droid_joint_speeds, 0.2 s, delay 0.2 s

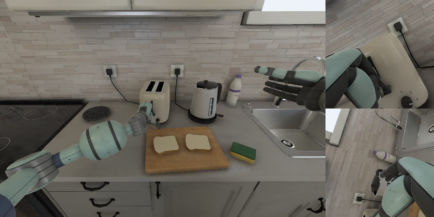R joints 66 50 -39 139 -145 80 -17, 532 -136 388, 64 77 2, 71 -58 -39, 96, tips 15 -12 123, 21 106 124, 4 106 125, -13 107 122. L joints 48 43 -55 99 -11 -58 82, 715 256 94, 67 4 -74, -72 -23 -66, 0, tips 21 -44 81, 17 -50 125, 6 -43 74, -10 -40 66. Torso joints 424. Camera 134 24 493, 83 24 -51, 28 -96 0

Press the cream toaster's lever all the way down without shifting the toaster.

[0.00, 0.02, 0.02, 0.04, 0.02, 0.02, 0.02, 0.00, 0.000, 0.000, 0.000, 0.000, 0.000, 0.000, 0.000, 0.000, 0.000, 0.000, 0.000, 0.000, 0.20, 0.25, 0.00, 0.57, 0.35, -0.43, -0.15, 1.00, 0.000, 0.000, 0.000, 0.000, 0.000, 0.000, 0.000, 0.000, 0.000, 0.000, 0.000, 0.000, 0.000]
